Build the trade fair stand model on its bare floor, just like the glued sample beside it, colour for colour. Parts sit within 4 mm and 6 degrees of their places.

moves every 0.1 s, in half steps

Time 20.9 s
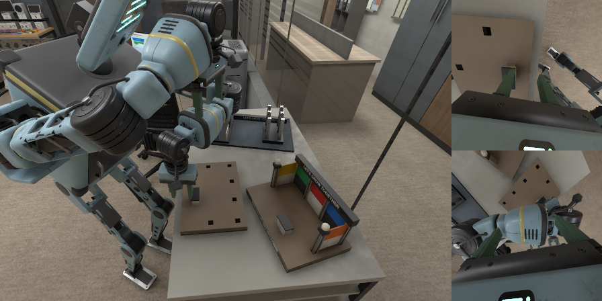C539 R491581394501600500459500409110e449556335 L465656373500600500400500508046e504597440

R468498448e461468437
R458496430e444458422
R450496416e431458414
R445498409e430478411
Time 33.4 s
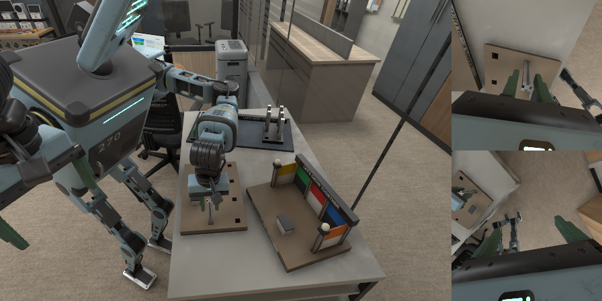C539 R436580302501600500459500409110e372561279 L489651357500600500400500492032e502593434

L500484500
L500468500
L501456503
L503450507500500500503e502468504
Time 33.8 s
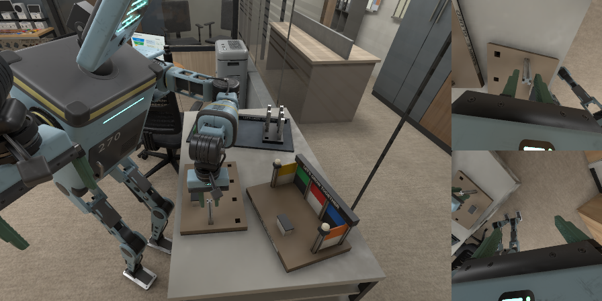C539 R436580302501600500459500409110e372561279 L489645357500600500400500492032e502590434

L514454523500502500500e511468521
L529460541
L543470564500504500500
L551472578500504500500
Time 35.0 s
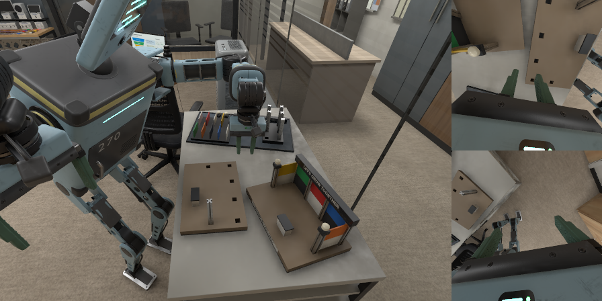C539 R436580302501600500459500409110e372561279 L521631403499600500400499501035e511584480

L559498587501506498500e489498573
L559498587501506498500e485494571
L559498587500504500500
L558500589500504500500
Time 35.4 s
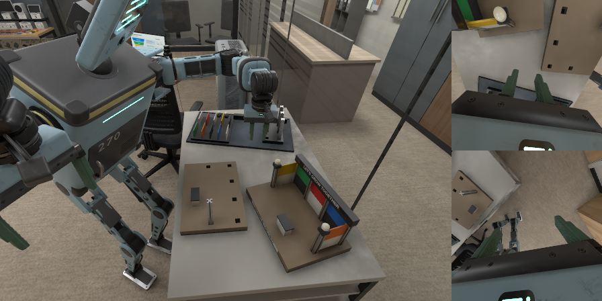C539 R436580302501600500459500409110e372561279 L533630423499600500400499505035e508584496

L558500589501504498500
L558502589501506498500
L559504587
L559506587500504500500e487498534
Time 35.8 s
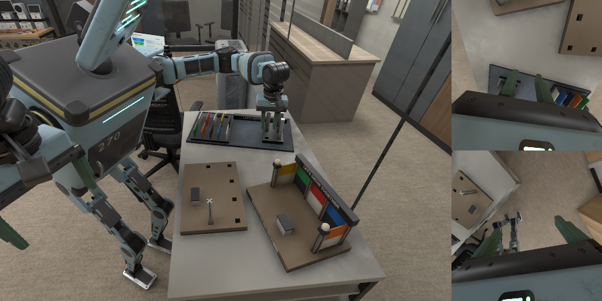C539 R436580302501600500459500409110e372561279 L545630440500600500400500508035e504585506

L559508587502506501500e483496532
L559508587e488500523
L559510585501504498500e488502521
L554518581501504498500e494506513
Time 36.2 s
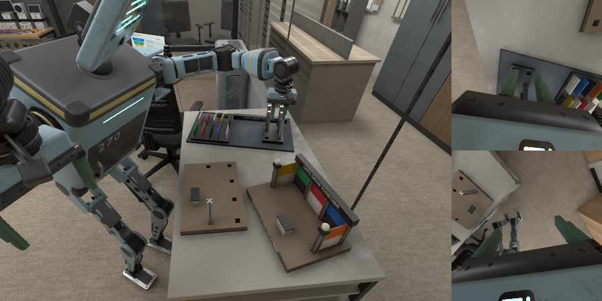C539 R436580302501600500459500409110e372561279 L557633458499600501401499511035e502586512

L546510567499504497500
L535518554500504500500
L523516535
L514518520
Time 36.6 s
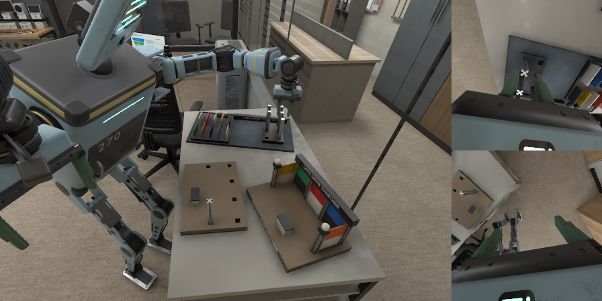C539 R436580302501600500459500409110e372561279 L567636473499600500401499515035e501587513

L506510509
hold
hold
hold
hold
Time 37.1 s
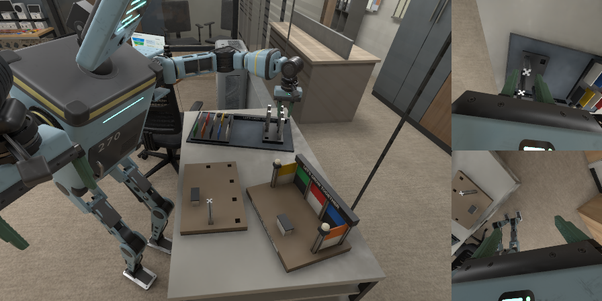C539 R436580302501600500459500409110e372561279 L568637474499600500401499515035e501587513

L500516500
L500532500
L500546500
L500552500
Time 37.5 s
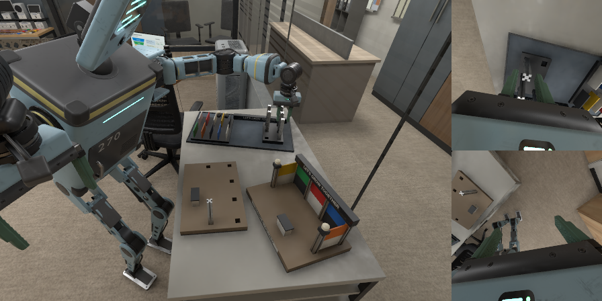C539 R436580302501600500459500409110e372561279 L568643474499600500401499515035e501589513

L500546500
L500530500
L500514500
hold
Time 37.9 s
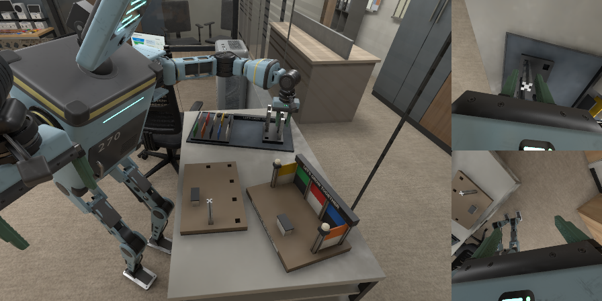C539 R436580302501600500459500409110e372561279 L567651474499600500401499515035e501592513

hold
L502498501500500500465
hold
L500500500
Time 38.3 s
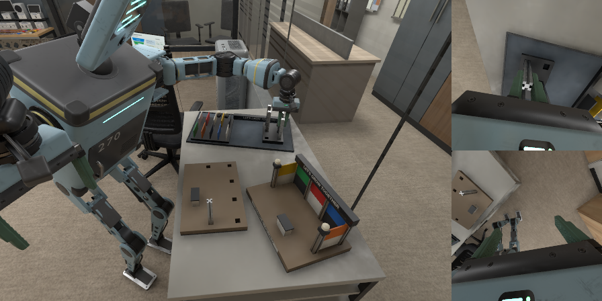C539 R436580302501600500459500409110e372561279 L568650474499600500401499515016e501592513

hold
hold
hold
L500484500
L499468497
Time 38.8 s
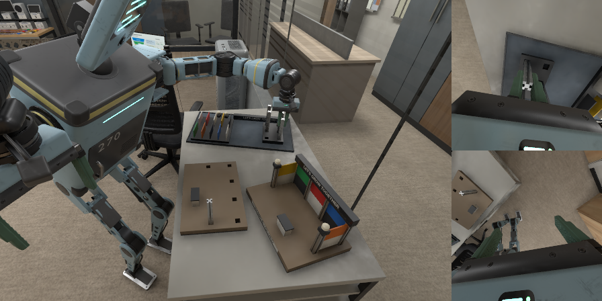C539 R436580302501600500459500409110e372561279 L568649474499600500401499515016e501592513

L496460491
L489464479e505480496
L477470456500498500500
L467476431500496500500
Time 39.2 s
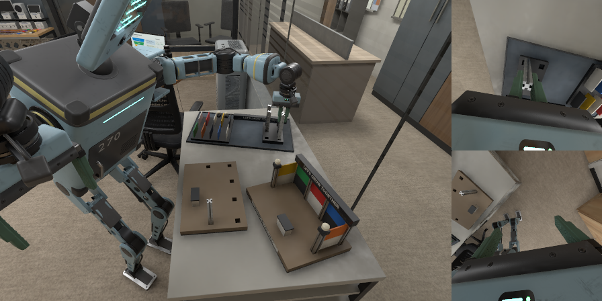C539 R436580302501600500459500409110e372561279 L565642469500600501401500514016e501588512

L458480414499494502500
L453484404499494502500
L452488401500494500500e516494465
L452492401500494500500e518492459
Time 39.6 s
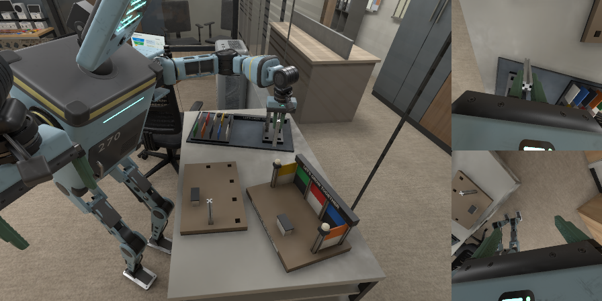C539 R436580302501600500459500409110e372561279 L556638449500600501400500509016e504588507

L452492401499494502500e519494453
L451494400499496502500e519498449
L451496400500496500500e519500441
L452496401500494500500e518498436
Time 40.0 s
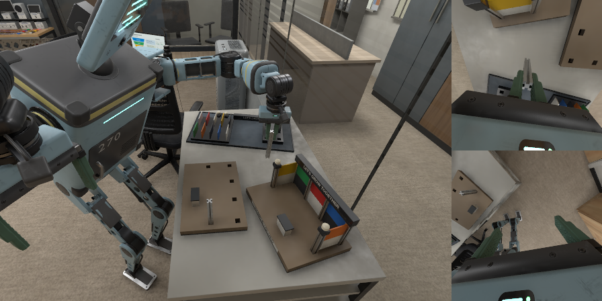C539 R436580302501600500459500409110e372561279 L545637428500600501400500506016e508587496

L453498399500494500500e514498434
L452500401499494502500e513500428
L452498401499494502500e509498426
L452500401500494500500
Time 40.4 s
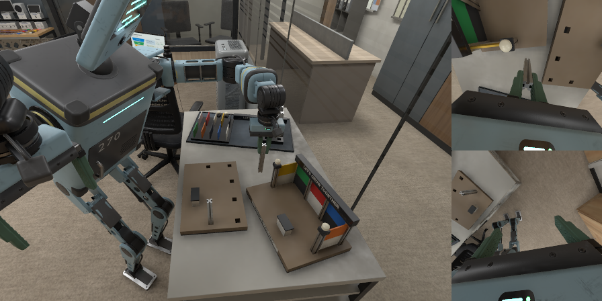C539 R436580302501600500459500409110e372561279 L535637406499600500400499501016e511586480

L453502399498496499500
L453504399498496499500
L452506401500494500500
L452508401500494500500e486498407
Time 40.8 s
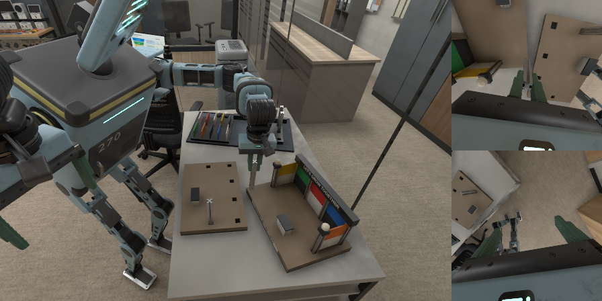C539 R436580302501600500459500409110e372561279 L524638384499600500400499497016e510587461

L453510404498494499500e481496411
L457512409498494499500
L463516422
L472518439500498500500
